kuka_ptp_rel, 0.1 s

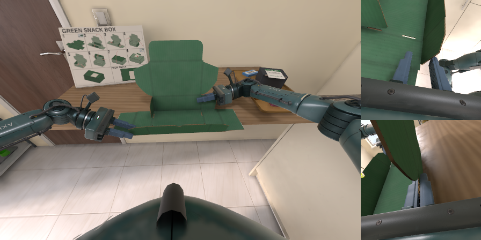R joints 81 37 -95 59 -9 69 -88, 574 -108 950, -4 98 -21, 98 0 -19, 1. L joints 65 68 -75 105 -42 55 -76, 426 161 921, 1 -88 -47, -100 -1 1, 32. Torso joints 327. Base. Camera 111 -4 1261, 73 -3 -68, -5 -100 0

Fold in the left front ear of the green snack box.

R: PTP_REL {A1 -0.02, A2 -0.03, A3 0.00, A4 -0.08, A5 0.01, A6 0.04, A7 -0.01}
R: GRIP(0.0)
L: PTP_REL {A1 0.53, A2 -2.37, A3 0.23, A4 -2.98, A5 -0.12, A6 1.77, A7 -0.42}
